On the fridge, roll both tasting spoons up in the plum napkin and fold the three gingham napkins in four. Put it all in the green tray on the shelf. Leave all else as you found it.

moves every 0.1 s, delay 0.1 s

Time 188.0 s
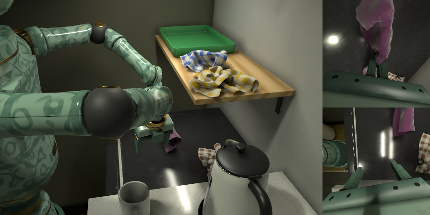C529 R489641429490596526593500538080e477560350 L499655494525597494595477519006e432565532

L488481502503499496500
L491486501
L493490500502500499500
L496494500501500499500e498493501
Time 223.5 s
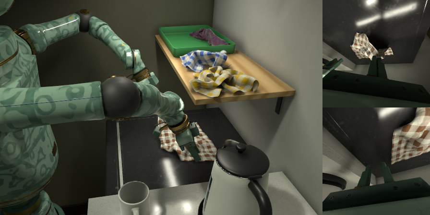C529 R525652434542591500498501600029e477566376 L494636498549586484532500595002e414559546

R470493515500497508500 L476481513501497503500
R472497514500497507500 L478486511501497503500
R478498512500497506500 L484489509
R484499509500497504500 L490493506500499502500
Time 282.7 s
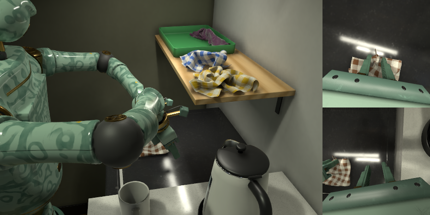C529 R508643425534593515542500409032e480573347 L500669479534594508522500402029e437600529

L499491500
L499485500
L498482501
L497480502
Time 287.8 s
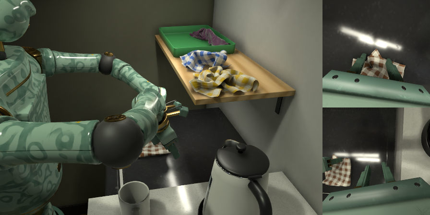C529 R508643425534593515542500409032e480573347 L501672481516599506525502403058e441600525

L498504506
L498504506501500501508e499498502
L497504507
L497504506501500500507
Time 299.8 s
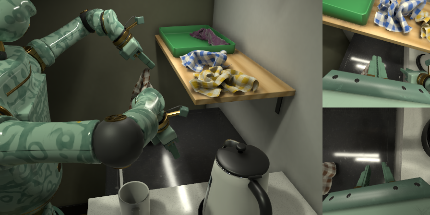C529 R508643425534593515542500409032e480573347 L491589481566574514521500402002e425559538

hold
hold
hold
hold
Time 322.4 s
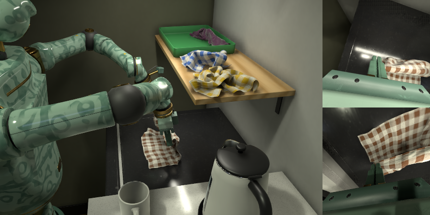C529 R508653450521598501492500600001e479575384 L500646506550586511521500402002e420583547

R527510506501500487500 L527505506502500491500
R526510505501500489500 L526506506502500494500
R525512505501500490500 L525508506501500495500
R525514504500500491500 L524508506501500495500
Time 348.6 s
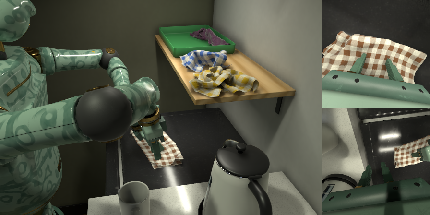C529 R494637416514599504470500595028e476558346 L495671473546586520540500408047e443595523

hold
hold
L499502499499500500493
hold
hold
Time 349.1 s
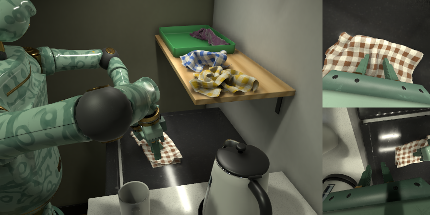C529 R494637416514599504470500595028e476558346 L495671473547586520540500408040e443595523

L499502500500500501500
L499502500500500501492
hold
L499502500500500500490
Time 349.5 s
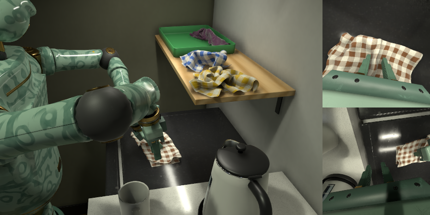C529 R494637415514599504470500595028e476558346 L495671473546586520540500408032e443595523

L499502500500500500490
hold
hold
L499502500499500501493
hold
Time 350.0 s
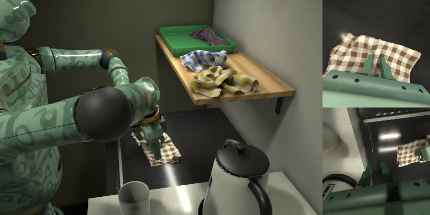C529 R494637415514599504470500595028e476558346 L495671473547586520540500408016e443595523

hold
hold
L500502500500500500493
hold
hold
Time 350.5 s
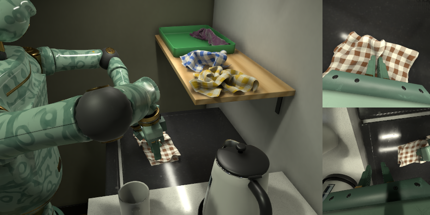C529 R494637416514599504470500595028e476558346 L495671473547586520540500408008e443595523

hold
L499502500500500501495
hold
L499502500500500500500
hold
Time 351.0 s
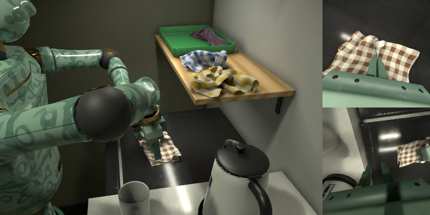C529 R494637415514599504470500595028e476558346 L495671473546586520540500408003e443595523

hold
hold
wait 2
R499497497500504501500 L499500500
R499493493500509502500 L499499500
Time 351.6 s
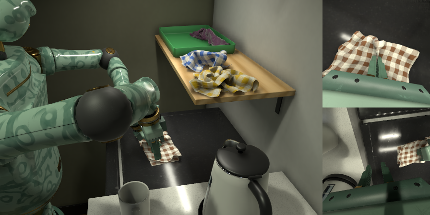C529 R494637415513599504472500596028e476558345 L495671473547586520540500408003e443595523

R498489490500514502500 L500497500
R497487489500517502500 L500494500
R496487488500519502500 L499493500
R496487488500519503500 L499493500
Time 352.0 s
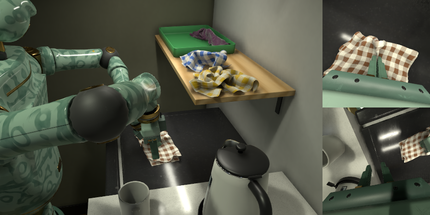C529 R493632411511599501495500600028e474556342 L495669473546586520540500408003e443593523

R497487488500518503500 L500493500
R498487489500518503500 L500493500
R498488490500518503500 L499493500
R498488490501518502500 L499492500
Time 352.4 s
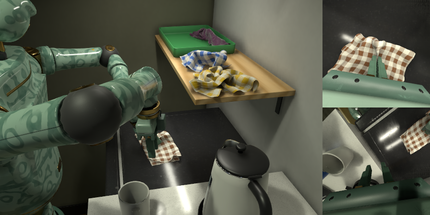C529 R492627406507600499522500598028e472554338 L494667473546586520540500408003e443592524

R498489490501518502500 L500492500
R499489490501518502500 L500492500
R500489491500517503500 L499493500
R501490492500517503500 L499492500
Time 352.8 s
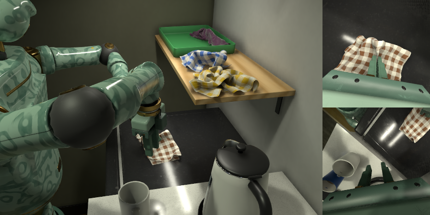C529 R491622402504600499546500589028e470553334 L494664473546586520540500408003e443590524

R501490493501517502500 L500492500
R501491493501518502500 L500492500
R500491492501518502500 L499492500
R501491493502518502500 L499491500500501500500
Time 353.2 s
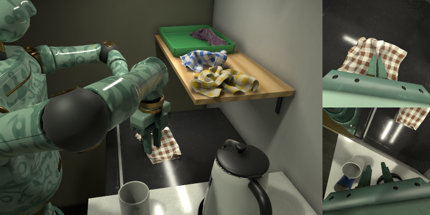C529 R492619399500600499567500574028e469553331 L495660473546586520540500408003e443588525

R501491493502519501500 L499491500
R501492493502519501500 L499491500
R501492493502519501500 L499492500500501500500
R501492494503519502500 L499491500
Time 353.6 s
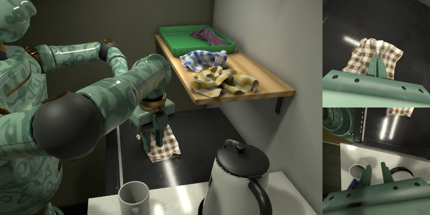C529 R493615396499600503585500553028e467553327 L494657473547586519539500408003e442586526

R501492495503518502500 L499491500500501500500
R501492495503518501500 L499491500
R501492495502518501500 L500491501500501500500
R500492495502517501500 L500491501
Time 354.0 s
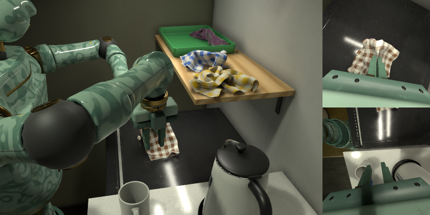C529 R493612394498600507596500528028e465554323 L494653474547586518537500407003e442583526

R501492496503517501500 L499491501500501500500
R501492496504517500500 L498491500501502500500
R501493496504518500500 L499491500
R502493496505518500500 L499491501500502500500
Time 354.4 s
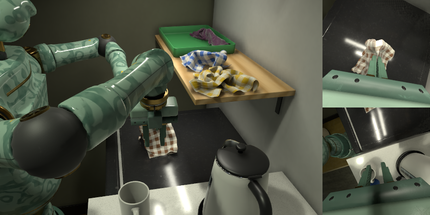C529 R494609392500599512600500503028e463555320 L494650474547586518535500406003e441581527

R502493497505518500500 L499491501
R502492497505518500500 L499490501500501500500
R502493497505518499500 L499490501500502500500
R502493497506519498500 L499490501500502500500
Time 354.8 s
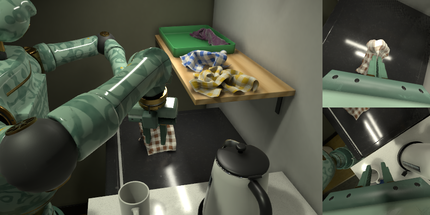C529 R495606391505598519597500477028e460556315 L494646474548586517533500406003e440579529

R502493498506518498500 L499491501500502500500
R503492498506518498500 L499491501
R503493499505517498500 L499491501500502500500
R503493500505516497500 L499490502
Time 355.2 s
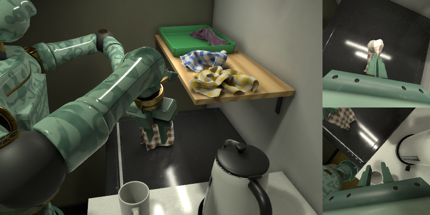C529 R496603390514596525588500452028e458558311 L494642475548586515531500405003e439577530

R502493500505516497500 L499491502500502500500
R503492500506516496500 L499491501
R504493500505516496500 L499491501500501500500
R505493501505517495500 L499490503500501500500
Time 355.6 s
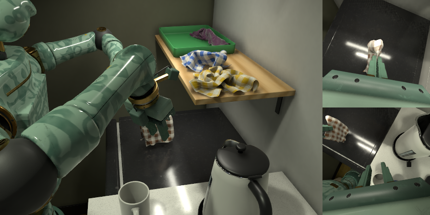C529 R498600390525593527574500433028e456559309 L493638475549586514529500404003e437575531

R505493501505517495500e496496498 L499491503500502500500
R505492500505517494500 L499491503
R505492500504517494500 L499491503
R506493500504517494500 L499491503500501500500
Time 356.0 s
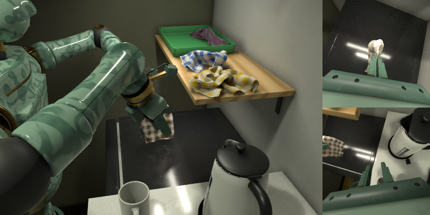C529 R500597391539588525555499417028e454558308 L493635477549586513527500404003e436573533

R506493500504515494500 L499492503500502500500
R505494500503513494500 L498493503
R503495500503511495500 L498494502
R502497500502508497500 L499496501
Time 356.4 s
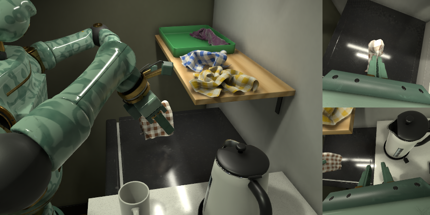C529 R503595391551584521538500407028e455556309 L493632478549586512525500403003e434572534

R501498500
L500499500
hold
hold
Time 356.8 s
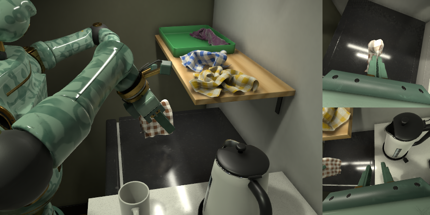C529 R503595391552583520535500406028e455556310 L493632478549586513525500403003e434572534

hold
hold
hold
hold
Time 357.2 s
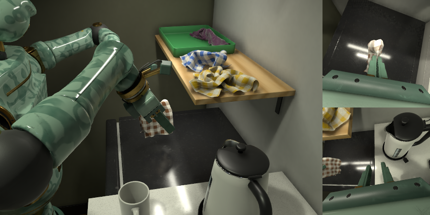C529 R503595391552583520535500406028e455556310 L493632478549586513525500403003e434572534

hold
hold
hold
hold
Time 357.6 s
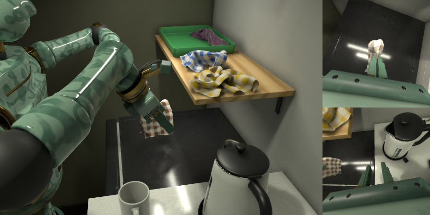C529 R503595391552583520535500406028e455556310 L493632478549586513525500403003e434572534

hold
hold
hold
hold
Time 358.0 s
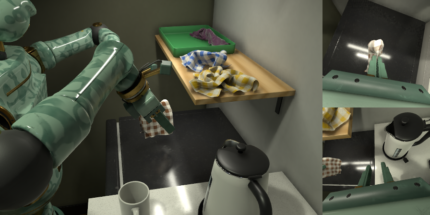C529 R503595391552583520535500406028e455556310 L493632478549586513525500403003e434572534

hold
hold
hold
hold
L500504499503499501500
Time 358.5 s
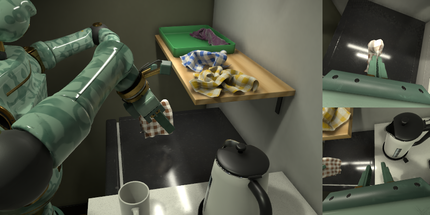C529 R503595391552583520535500406028e455556310 L493632478549586513525500403003e434572534

L501510496505498501500
L502515492507496502500
L503518490508495502500
L503518487507496502500
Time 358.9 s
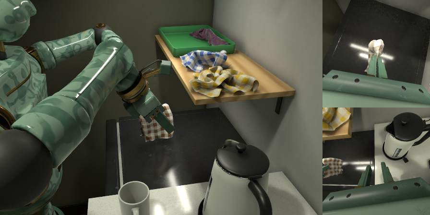C529 R503595391552583520535500406028e455556310 L494637475546586523530509405003e440572526

L504518485506496501500
L504517484506496501500
L504517484506497502500
L504516484506497502500
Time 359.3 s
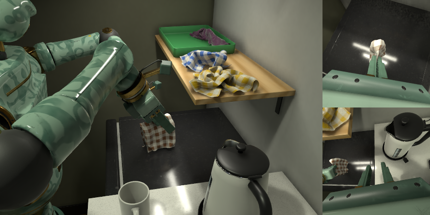C529 R503595391552583520535500406028e455556310 L496645469542584533535518408003e448574514

L504516483505497501500
L504516483505497501500
L504516483505497501500
L504515483505497501500
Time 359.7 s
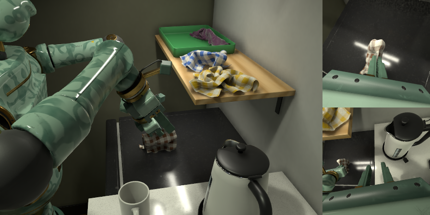C529 R503595391552583520535500406028e455556310 L498652462539582541539526412003e453578501

L504515484504497501500
L504516484504497501500
L504517483505498501500
L504516483505498501500
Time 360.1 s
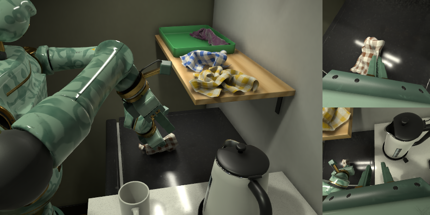C529 R503595391552583520535500406028e455556310 L499659455536580549542533415003e456583488

L505515483504497501500
L505514482504497501500
L505513482504498501500
L504512483503499501500
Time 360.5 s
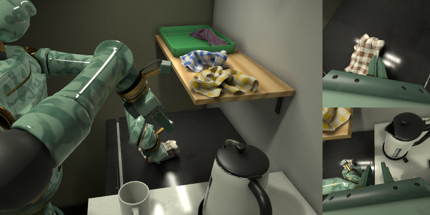C529 R503595391552583520535500406028e455556310 L502665448532577555544539419003e456590475

L504510485501499500500
L503508489e497515487
L501506492e498514492
L500504497e499509498
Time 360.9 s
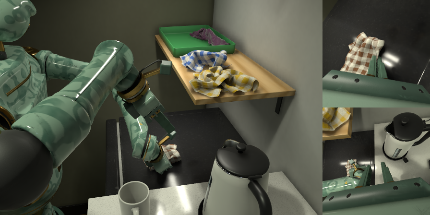C529 R503595391552583520535500406028e455556310 L503669443531577556545540420003e455596469

L500501499
hold
hold
L500499500501500500510
L500498500501500500512
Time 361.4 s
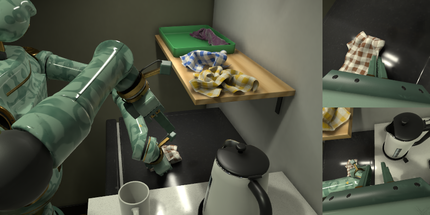C529 R503595391552583520535500406028e455556310 L503669442531577556545540420005e455597469

L499498499
L499497499500500500507
hold
L500497499
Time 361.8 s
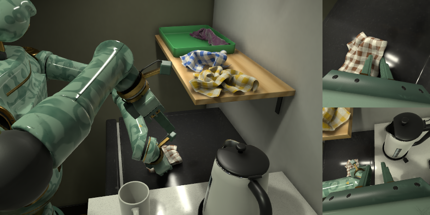C529 R503595391552583520535500406028e455556310 L503669442531576557545541421022e455596468

L498494495499501500500
L495491492498501500504
L493487491496502499500
L493483491495503498500
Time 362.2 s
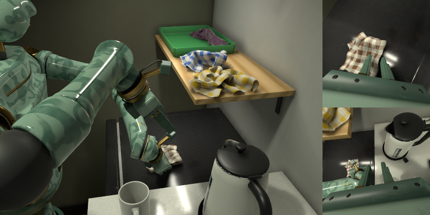C529 R503595391552583520535500406028e455556310 L502666440532577555544539419026e455594469

L494481494494504498500
L496481498493504498503
L497481502491505498500
L497481505490506498500
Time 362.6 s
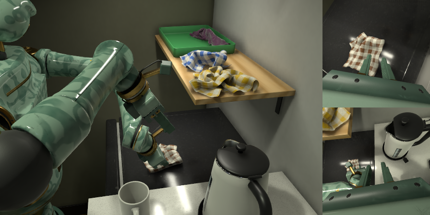C529 R503595391552583520535500406028e455556310 L500658438538581545540530413029e456587478

L497482508490506498500
L497484509491505498500
L497487508493504498500
L498491506495504498500
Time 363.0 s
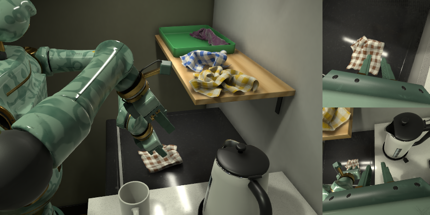C529 R503595391552583520535500406028e455556310 L499651441543585530534516407029e456583492

L499496503497502499500
hold
hold
hold
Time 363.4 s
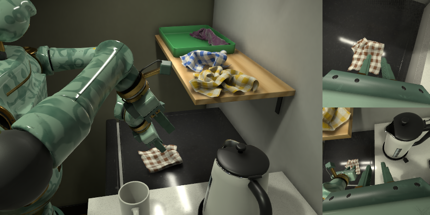C529 R503595391552583520535500406028e455556310 L498650442545586526532512406029e455583494

hold
hold
L499500501
hold
L500500501
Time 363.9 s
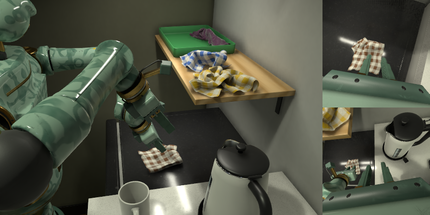C529 R503595391552583520535500406028e455556310 L498650442545586526532512406029e455583495

hold
hold
L497498508498501500500
L495496517496503499500
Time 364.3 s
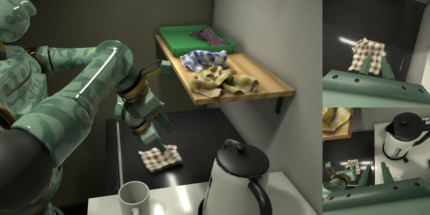C529 R503595390552583520535500406028e455556310 L498650443545586525531511406029e455583496

L494494526493504499500
L494495532491505499500
L494496534490505499500
L494498533490505500500
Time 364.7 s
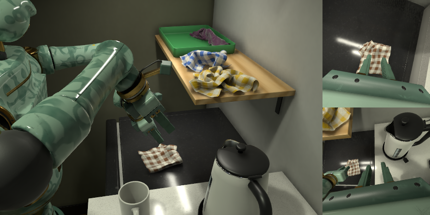C529 R503595391552583520535500406028e455556310 L496648455548587511525499403029e448584516

L494499532490506500500
L495502531489507500500
L496505531488507500500
L496508531488507501500
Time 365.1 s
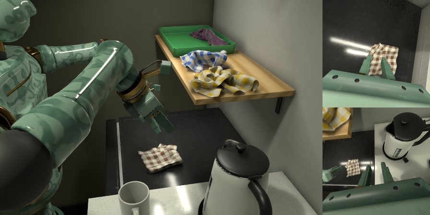C529 R503595391552583520535500406028e455556310 L494649469547588493516483403029e434589535

L497509529488508502500
L499510526487508502503
L500511522487507502500
L500511519487506501504
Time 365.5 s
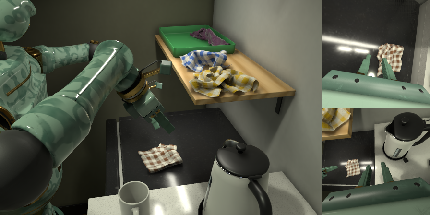C529 R503595391552583520535500406028e455556310 L493653480543586472507466406032e420594546

L501511516487506501500
L502512514487505501503
L503512511488504500500
L503510508489504500500
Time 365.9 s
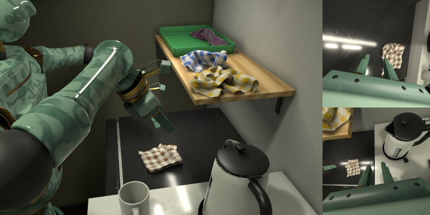C529 R503595391552583520535500406028e455556310 L494658486539580454501449414039e414598549

L503508505492503500500
L503506503494502499500
hold
hold
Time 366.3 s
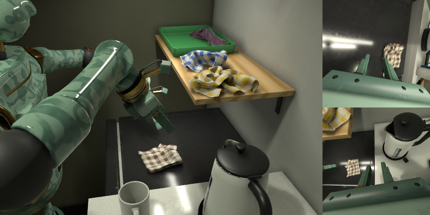C529 R503595391552583520535500406028e455556310 L496661487538575445498441419039e412602548

hold
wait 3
L499499499
hold
hold
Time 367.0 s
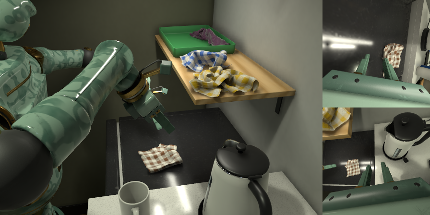C529 R503595391552583520535500406028e455556310 L495661487538575445498442419039e412602548

hold
R501507505500500499500 L500500500
R502515511500499499500 L500500499499500501500
R503524518500498499500 L501500499
R504529522501498498500 L501500498498501501500
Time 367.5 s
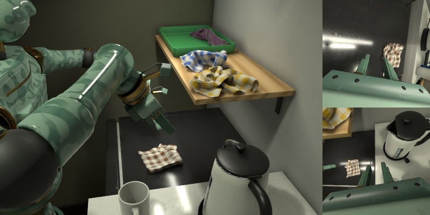C529 R504599394553582520536500407028e458557313 L495661487537575445499441419039e413602548

R504532524501497498500 L501500498
R504533524501497498500e517507519 L502500498498500501500
R504532525501497499500e518509522 L502500498498500501500
R503532525500497499497e518510522 L502500498
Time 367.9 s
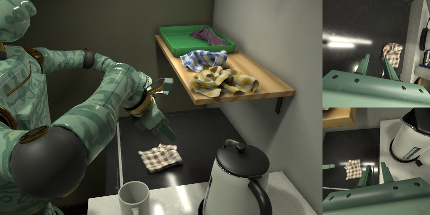C529 R506613404554581523539500408028e466561321 L496661486536574443499439421039e414603547

R502531525500497500500 L502500498498501501500
R502531525 L502500498498501502500
R502531525501498500500 L502501497498500502500
R502532526500497499497 L502501497498500501500
